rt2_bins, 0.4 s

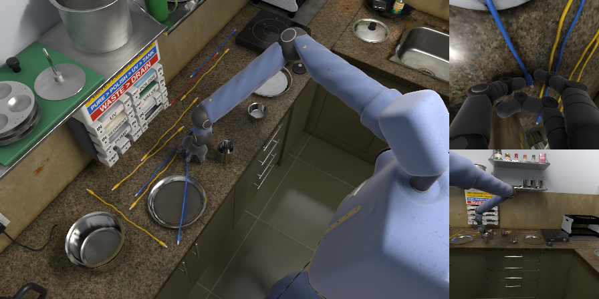R 850 -152 14, 36 -5 -93, 93 11 35, 0, tips 0 -8 166, 15 28 178, -15 -25 119. Base. Camera 200 567 1502, 30 -47 -83, -84 -54 0

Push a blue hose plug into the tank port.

0 128 128 128 128 128 128 255 128 128 131 128 110 125 128 128 128 128 128 128
